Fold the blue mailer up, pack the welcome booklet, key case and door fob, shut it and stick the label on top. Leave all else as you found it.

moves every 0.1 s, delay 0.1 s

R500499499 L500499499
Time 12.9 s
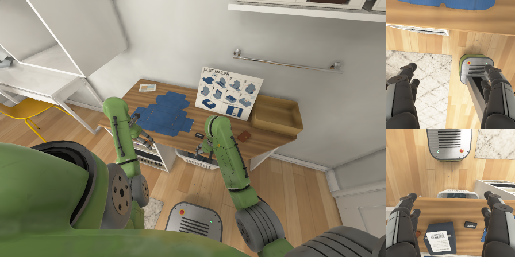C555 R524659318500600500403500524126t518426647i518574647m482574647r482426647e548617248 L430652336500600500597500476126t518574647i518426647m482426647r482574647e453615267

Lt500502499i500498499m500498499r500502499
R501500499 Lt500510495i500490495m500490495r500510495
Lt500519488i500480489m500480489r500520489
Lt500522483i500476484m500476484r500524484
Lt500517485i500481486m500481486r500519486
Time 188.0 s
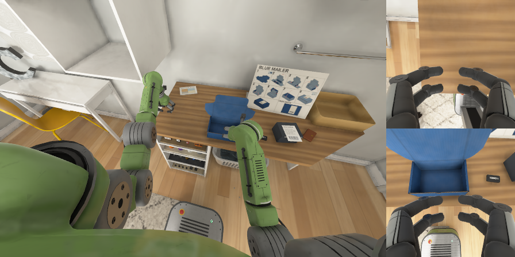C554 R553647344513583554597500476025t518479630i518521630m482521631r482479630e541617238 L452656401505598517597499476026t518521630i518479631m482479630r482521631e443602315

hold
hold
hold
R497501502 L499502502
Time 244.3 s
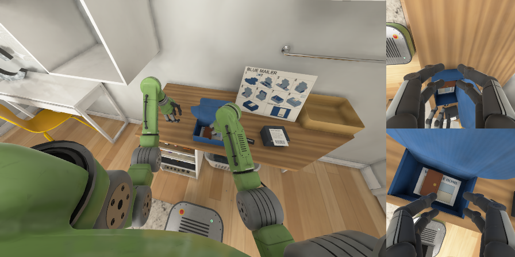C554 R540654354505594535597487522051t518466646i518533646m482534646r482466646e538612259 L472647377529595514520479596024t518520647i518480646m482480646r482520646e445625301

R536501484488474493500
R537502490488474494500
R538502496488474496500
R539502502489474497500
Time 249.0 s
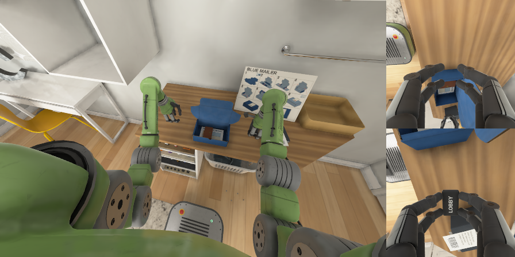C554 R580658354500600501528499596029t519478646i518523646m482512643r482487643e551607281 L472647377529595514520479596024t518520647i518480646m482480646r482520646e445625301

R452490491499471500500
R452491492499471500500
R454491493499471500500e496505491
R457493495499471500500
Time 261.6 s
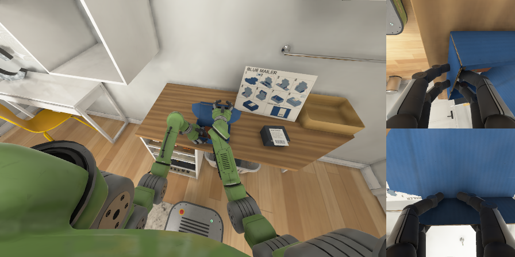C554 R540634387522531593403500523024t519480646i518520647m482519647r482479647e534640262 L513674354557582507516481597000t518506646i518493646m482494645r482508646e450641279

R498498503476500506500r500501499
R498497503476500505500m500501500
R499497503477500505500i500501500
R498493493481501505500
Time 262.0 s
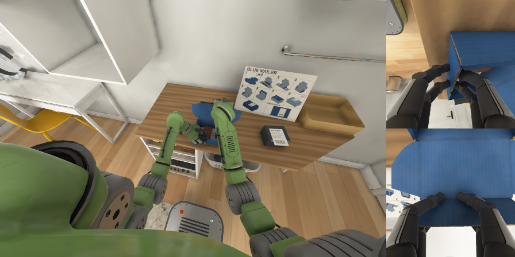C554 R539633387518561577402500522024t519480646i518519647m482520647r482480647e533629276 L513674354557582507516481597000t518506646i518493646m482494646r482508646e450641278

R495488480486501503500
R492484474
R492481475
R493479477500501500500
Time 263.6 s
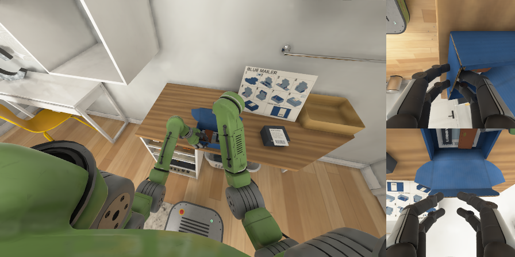C554 R536620364516572568403500523025t519480647i518520647m482520647r482480646e532626267 L513674347557582507516481597000t518506646i518493646m482494646r482508646e449642272

hold
hold
R498502501 L497500500
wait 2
R520500492498489500500t500501500i500499500m500499500r500501500
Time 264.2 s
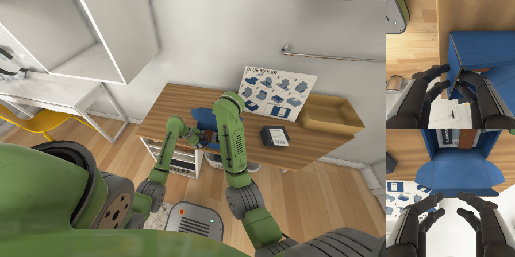C554 R536620363516572568403500523025t519480647i518520647m482520647r482480646e532626267 L513673347557582507516481597000t518506646i518493646m482494646r482508646e449642272

R541498484496478499500t500503499i500495499m500496499r500504499
R548496480495473499500t500507498i500489497m500490497r500510497
R547497482495473498500t500500501i500499500m500499500r500499500 Lt500488494i500518491m500515492r500482491
R540502488495472498500t500498501i500503501m500503501r500497501 Lt500496498i500506498m500505498r500494498
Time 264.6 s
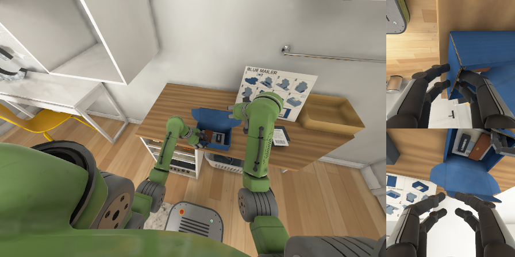C554 R555618356492576565401502486013t519484646i518514645m482514645r482486645e544625264 L513673347557582507516481597000t518506646i518493646m482494646r482508646e449642272

R532508494495470498500 Lt500501500i500499500m500499500r500501500
R525514500494469498500 Lt500501500m500499500
R520518504494470498500 L498499500t500502500i500499500m500499500r500501500
R518519505495470498500 L498491500t500502500i500498500m500498500r500502500
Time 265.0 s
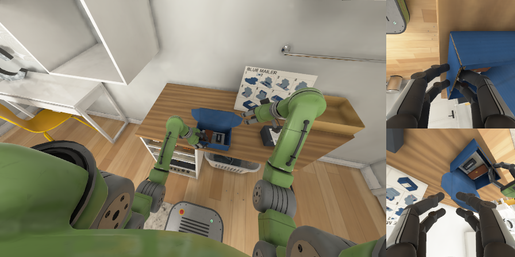C554 R567623354468581549418502443021t519481647i518518647m482519647r482482646e555618269 L513673347557582507516481597002t518509647i518491646m482492646r482510647e449642272

R518519505495470498500 L498481500t500506500i500495500m500494500r500505500
R517519505494470498500 L497477500t500511500i500489500m500488500r500511500
R516519506494470498500e535464525 L497477500r500509500e509495508
R515521509495470498500 L497477501t500506500
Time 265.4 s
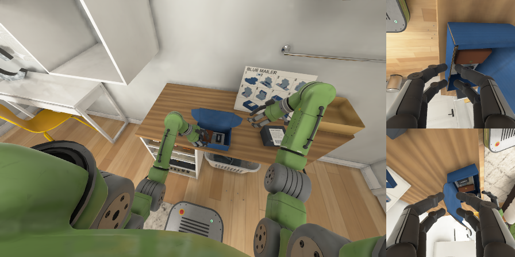C554 R575632356453585523452497412021t519481647i518518647m482519647r482482646e563607280 L513664346557582507516480597020t518519647i518482646m482482646r482518647e449640274

R512522514496473498500e533464533 L495477504t500501500i500499500m500499500r500501500e510495510
R503523526497483498500 L484480514496501502500t500499500
R493522534499493498500 L472481526494502503500r500499500
R492514525 L466482532493502503500
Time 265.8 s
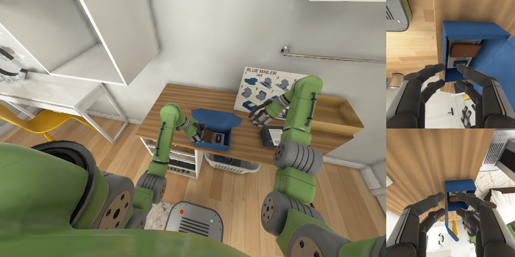C554 R578642366449586505479493403022t519481647i518519647m482519647r482481646e568599296 L507654352556583503517485597022t518519646i518481646m482481646r482519647e449636283

R494505509 L465482533493502503500
R496500499501501499500 L466481531493501503500
R497500497 L467481530493501504500
L467482531494502504500
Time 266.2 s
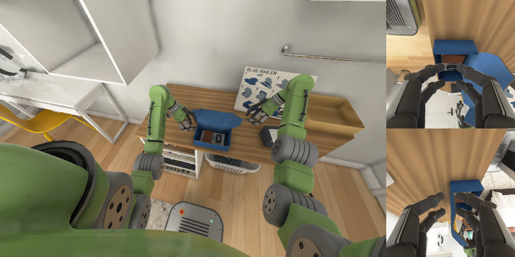C554 R577643368450586506478494403022t519481647i518519647m482519647r482481646e569599297 L493646365552585493520496598022t518519646i518481646m482481646r482519647e447623299

L467484533494502504500
L470487535494501504500
L478491537494501503500
Re518492499 L497503537
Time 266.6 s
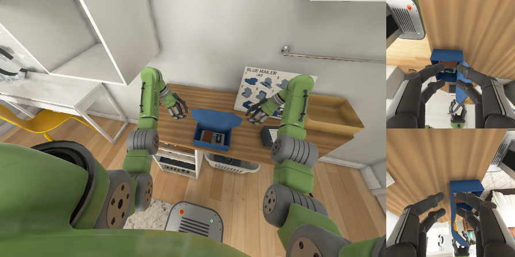C554 R577643368450586506478494403022t519481647i518519647m482519647r482481646e569599297 L480639380548586484522506597022t518519646i518481646m482481646r482519647e443607317

L513514534
L514513520500499501500
L506505507501499501500
hold
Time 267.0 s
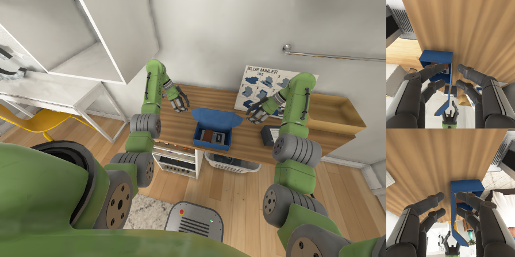C554 R577642368450586506478494403022t519481647i518519647m482519647r482481646e568597296 L484641389547586482522508597022t518519646i518481646m482481646r482519647e445604325

hold
R489502496500506499500 L506505500501501500500
R482504495500511499500 L514507500501502500500
R479505494499513499500 L517507499501503500500
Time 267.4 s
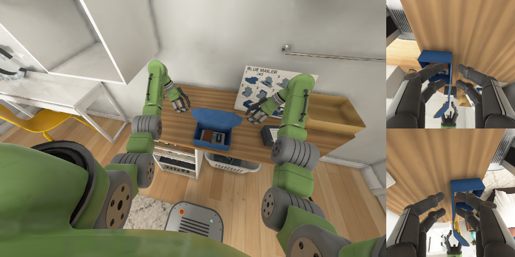C554 R574642367451587510470494405022t519481647i518519647m482519647r482481646e566600293 L488642389547587483524506597022t518519646i518481646m482481646r482519647e447606325

R480504495500512499500 L516506498501502499500
R482504498500507500500 L515505497
R483504503 L513505496
R485504506499500500500 L512505497
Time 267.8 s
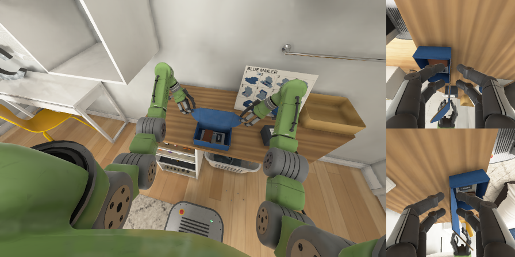C554 R567643367453587516459494409022t519481647i518519647m482519647r482481646e561605289 L495644387547586483525505597022t518519646i518481646m482481646r482519647e450608325

R486504505 L511504497
R491502503 L507503498
R496501500
hold
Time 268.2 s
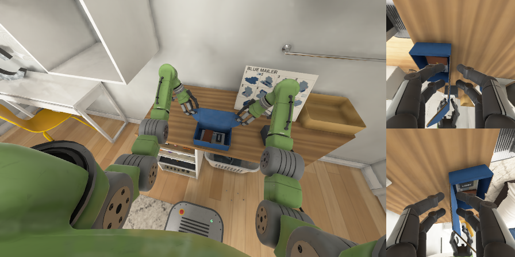C554 R563644368453587515459494409022t519481647i518519647m482519647r482481646e560606289 L498645386547586483525505597022t518519646i518481646m482481646r482519647e452609323

Rt500503500i500497500m500497500r500502500 Lt500498500i500502500m500502500r500497500
Rt500505500i500495500m500495500r500504500 Lt500495500i500505500m500504500r500495500
Rt500505500i500495500m500495500r500504500
Rt500505500i500495500m500495500r500505500 Lt500495500i500505500m500504500r500495500
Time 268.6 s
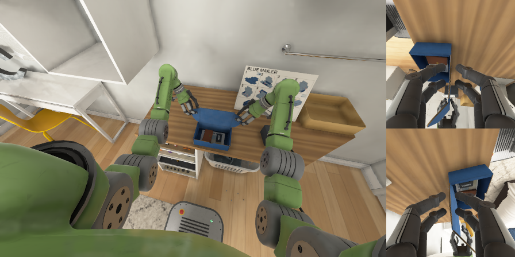C554 R563644368453587515459494409013t519485647i518515647m482515647r482484646e560606289 L498645386548586483525505597014t518515646i518484646m482484646r482515647e452609324

Rt500505500i500495500m500495500r500505500 Lt500495500i500505500m500504500r500495500
Rt500505500i500495500m500495500r500505500 Lt500495500i500505500m500504500r500495500
Rt500505500i500494500m500495500r500505500 Lt500495500i500505500m500504500r500495500
Rt500505500i500494500m500495500r500505500 Lt500495500i500505500m500504500r500495500
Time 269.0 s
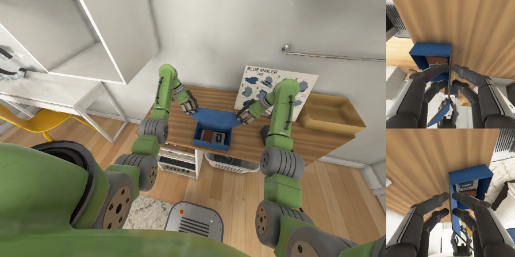C554 R563644368453587515459494409002t519491647i518509647m482510647r482490647e560606289 L498645386548586483525505597003t518509646i518490647m482488646r482510647e452609324

Rt500500499i500495500m500499500r500505500 Lt500495500i500505500m500504500r500495500
Rt500502499i500497499m500498499r500501500 Lt500499499i500502499m500501499r500499499
Rt500510495i500486493m500486493r500512494 Lt500492495i500513493m500512494r500488494
Rt500519491i500476486m500475487r500523487 Lt500484490i500525485m500524487r500477486
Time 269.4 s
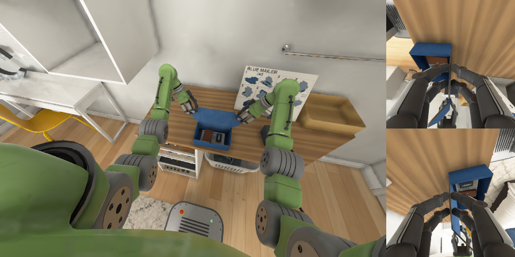C554 R563644368453587515459494409000t519492647i518507647m482508647r482493647e560606289 L498645386548586483525505597000t518507646i518492646m482491646r482506646e452609324

Rt500524487i500469480m500469481r500530481 Lt500478488i500531481m500530483r500471482
Lt500479488m500528483
Ri500469480r500528482 Li500529482m500527484
Lr500473483
hold
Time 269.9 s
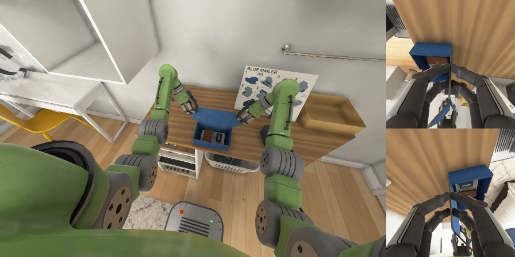C554 R563644368453587515459494409000t519493646i518506647m482507646r482494646e559606289 L498645386548586483525505597000t518506645i518493646m482492645r482505645e452609324

hold
hold
hold
R499500498
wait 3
L498500496500490501500
R498500499500502500500 L498500493500480502500
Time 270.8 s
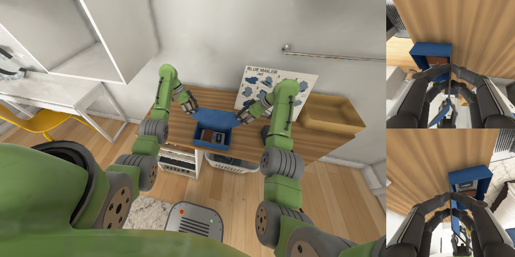C554 R563644368453587515459494409000t519494646i518506647m482507646r482494646e559606289 L499645386548586484523505597000t518506645i518493646m482492645r482505645e451611322

R496500496500510499500 L499500490500477501500
R494500493500518499500 L500500490500477501500
R492500493500521499500 L500501490500476501500
R492501494499522499500 L500501491500476501500
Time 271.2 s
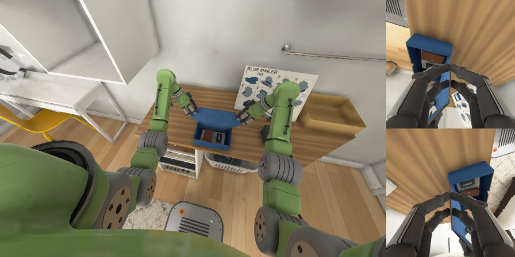C554 R563644367458588524443495418000t519493646i518506647m482507646r482494646e556611282 L499644383548588502488504599000t518506646i518493646m482492645r482505645e451620310

R491501494499522499500 L501501492500477501500
R491501495499522499500 L501501493500477501500
R491501496499521499500 L502501493499478501500
R491501497500519499500 L503501494499480501500
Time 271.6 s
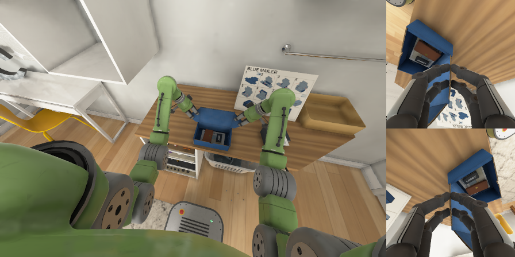C554 R561643365469588535419495441000t519493646i518506646m482507646r482494646e551615274 L499644380543588519454503589000t518506646i518493646m482492645r482505645e452626301

R491501497500519499500 L503501494500481501500
R491502497499519499500 L504502494500481501500
R490501498499519499500 L504501495500481501500
R490501498500519499500 L504501495500482501500
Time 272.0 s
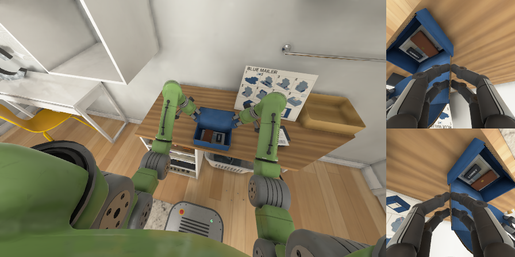C554 R558643363482589542406496467000t519493646i518506646m482507646r482494646e547618269 L501644378534589530430503571000t518506646i518493646m482492645r482505645e454629295

R490502498501519498500 L504502495501482501500
R490502497502519499500 L505503494502481500500
R489502497502519499500 L505502494503481499500
R489503498502519499500 L505503494503481500500
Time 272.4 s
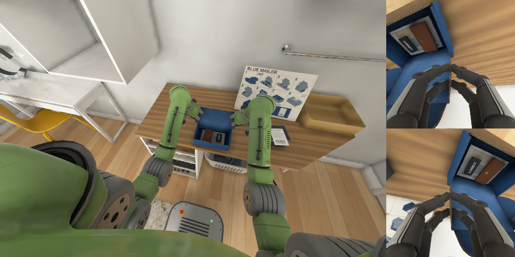C554 R555643362496588547400498495000t519493646i518506646m482507646r482494646e543620264 L503644376524588541413501549000t518506646i518493646m482492645r482505645e457631289

R489503499503519499500 L505503494503481500500
R489503498503518499500 L505503494503482499500
R489505495507517498500 L504505491507483498500
R489508492511516498500 L502508489511485497500
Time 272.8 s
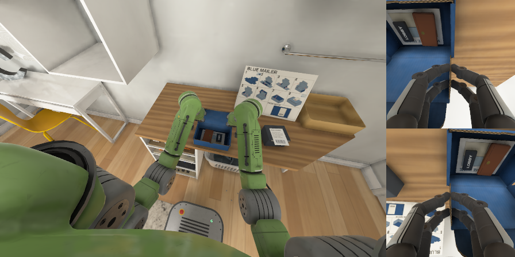C554 R552644361512585551403499523000t519494646i518506646m482507646r482494646e539623260 L505645373511585551402500522000t518506646i518493646m482492645r482505645e459633283

R491510490514509497500 L500510487513491496500
R493511489514503496500 L497511487514497496500
R494511488514500496500 L496512488515500496500
R494512489515499496500 L496513489515501496500
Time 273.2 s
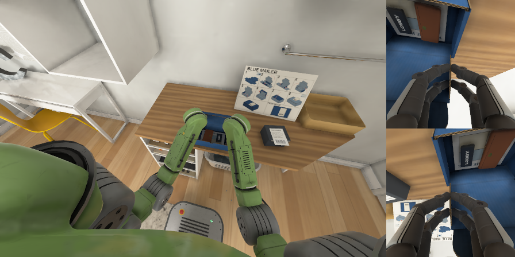C554 R550647357522573565406497535000t519494646i518506646m482507646r482494646e539631246 L505647369509572568401503510000t518506645i518493646m482492645r482505645e452641269

R494514491515499496500 L496513491514501497500
R495514492513500497500 L496514492514501498500
R494515492513500497500 L496515492514501497500
R494516492514499496500 L496515492514501497500
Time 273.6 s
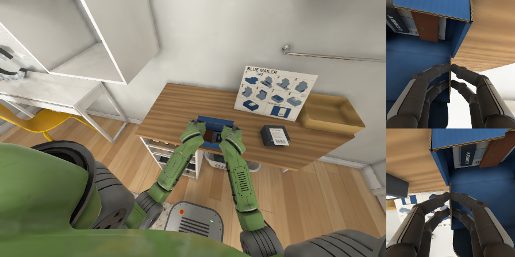C554 R549650353524557579406494534000t519493646i518506646m482507646r482494646e542636232 L504651365512556582401505511000t518506645i518493646m482492645r482505645e444645256

R494519491516499495500i500469479m500472482 L495518492516501497500
R494522491518500495500 L495521492519501496500
R494523491519500494500 L496522493521501495500r500474484
R494523492519500495500 L497522494519501496500
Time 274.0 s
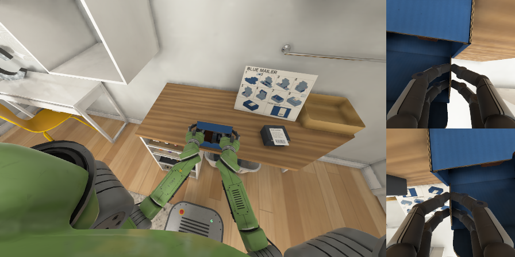C554 R549656350528533590406491532000t519493646i518506646m482507646r482494646e545642221 L503656361514532594401508512000t518506646i518493646m482492645r482505645e435647247

R494517496512499497500 L498516497512501498500
hold
L498504502
hold
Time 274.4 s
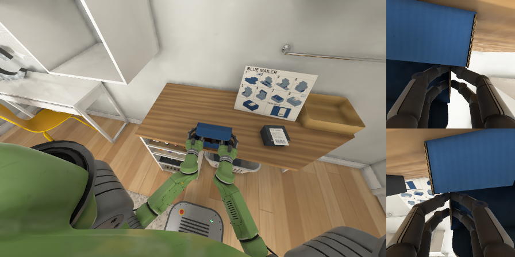C554 R548660348528519594405490530000t519493646i518506646m482506646r482493646e546644218 L503660359516518597401509514000t518506645i518493646m482493645r482505645e432647245

Rt500517491i500476486m500479488r500523487
Rt500506497i500491496m500492497r500508496
Rt500499500i500501500m500501500r500499500
Rt500499500i500501500m500501500r500499500
Rt500499500i500502500m500502500r500499500
Rt500498500i500502500m500502500r500499500
Rt500495500i500506500m500505500r500495500
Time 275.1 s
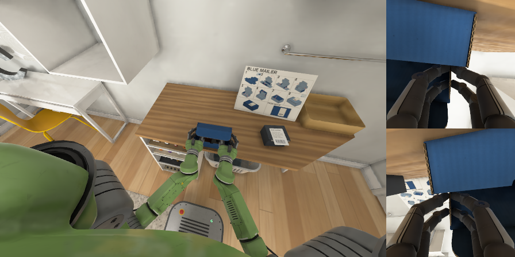C554 R548660348528518594405490530003t519490647i518509647m482509646r482490647e546644218 L503660359516518597401509514000t518506645i518493646m482493645r482505645e432647245

Rt500494499i500506500m500505500r500494499
Rt500495499i500505500m500505500r500494500
Rr500498500
R496504499
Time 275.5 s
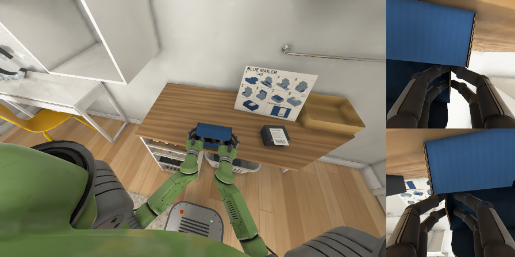C554 R548660348528518594405490530016t519482646i518514647m482514646r482484646e546644218 L503660359516518597401509514000t518506645i518493646m482493645r482505645e432647245

R493503489
R491501478t500502500
R491500471
R492499467t500502500
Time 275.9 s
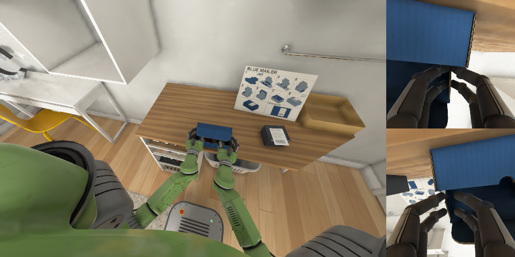C554 R546659340528519594405491530015t519484646i518515647m482515646r482485646e551643212 L503660359516518597401509514000t518506646i518493646m482493645r482505645e433647245

R496498464500501499500
R498494465498501499500t500497500i500504500m500504500r500497500
R495483479489499500500t500491500i500510500m500510500r500491500
R490469495480497501500t500488500i500513500m500513500r500488500
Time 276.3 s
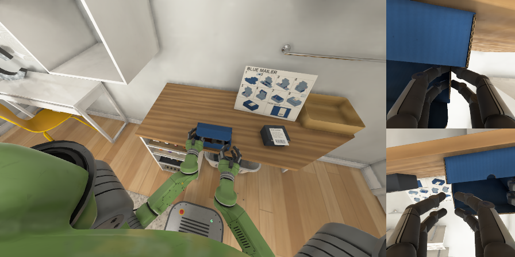C554 R545655326526525593405492529022t519481646i518518647m482518646r482482646e559637204 L503660360516518597401509515000t518506646i518493646m482493645r482505645e432647245

R486461504475494500500e474484493
R484459507473491498500e466495510
R482468510475486493500i500502500e466503521 Le508506515
R484482513480482487500e472504520
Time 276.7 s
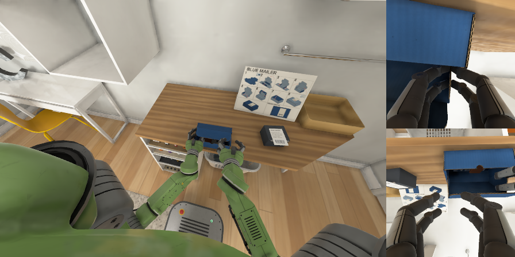C554 R541639328518556581402505518040t519472646i518528647m482528646r482473646e550636215 L503661359516518597401509515000t518506646i518493646m482492645r482505645e432648245

R487492515485480482500e480502516
R489496516488479481500
R490499516489479481500
R491498516489479481500
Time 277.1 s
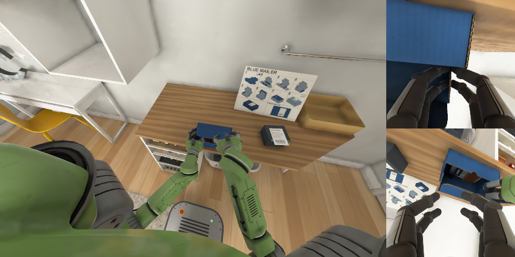C554 R536635333511566574407533484040t519472646i518528647m482528646r482472646e543636228 L503660359516518597401509515000t518506646i518493646m482492645r482505645e432648245

R490497516489479481500
R490498516490479480500
R490498516490479480500
R490498516489479481500
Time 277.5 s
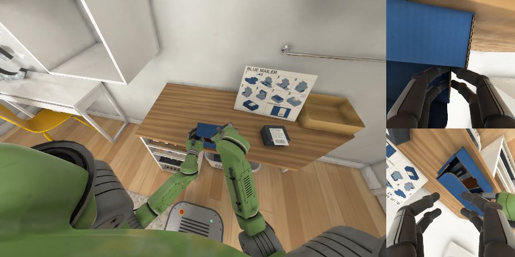C554 R533634339509573567431553451040t519472646i518528647m482528646r482472646e539633241 L503660359516518597401509515000t518506646i518493646m482492645r482505645e432648245

R490498516489479481500
R490498516490479481500
R490500515491481482500
R491503513491482484500
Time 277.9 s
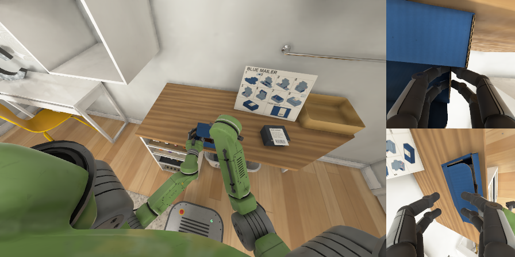C554 R529632345512580559466559427040t519472646i518528647m482528646r482472646e534629253 L503660359516518597401509515000t518506646i518493646m482492645r482505645e432648245

R493509508493487489500
R496515503497495495500
R498518500
R498517498500500500500 Lt501480488m500525485r500475486
